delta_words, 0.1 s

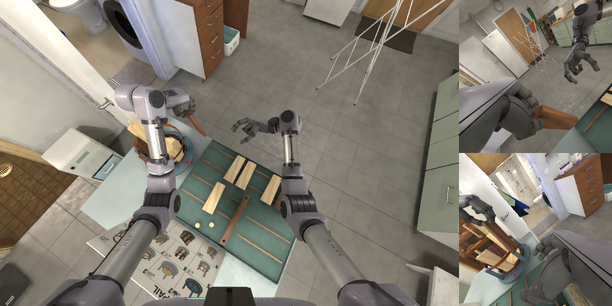R 41 651 339, -78 40 -48, -43 22 87, 64, tips 15 7 124, 24 86 126, 5 86 125, -11 40 65, -27 38 59. L -165 550 383, 9 99 6, -68 11 -72, 9, tips 15 -35 123, 22 -60 125, 5 -59 125, -12 -43 56, -28 -40 51. Base. Head 0 69. Camera 856, 0 93 36, 100 0 0

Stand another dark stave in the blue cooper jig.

R right 48 down 33 near 44 tipaway 12 cw 1 tipright 5 open 1t500500500i500500500m500500500r500500501l500500500 L left 65 up 9 away 13 tipaway 1 ccw 8 tipleft 12 close 9t503481493i499511496m500509496r500500500l500500500
